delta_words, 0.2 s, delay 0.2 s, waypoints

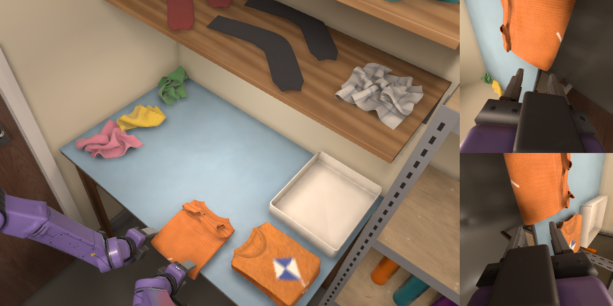R -84 1113 474, 33 74 58, 47 -67 58, 52. L -208 1112 579, 32 74 60, -48 67 -57, 52. Base. Camera 1189, 3 76 65, 100 -4 0

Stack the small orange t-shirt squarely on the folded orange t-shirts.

R left 12 down 25 near 14 tipaway 13 ccw 2 tipright 9 open 15 L left 10 down 26 near 17 tipaway 13 ccw 1 tipright 9 open 15 B500500500
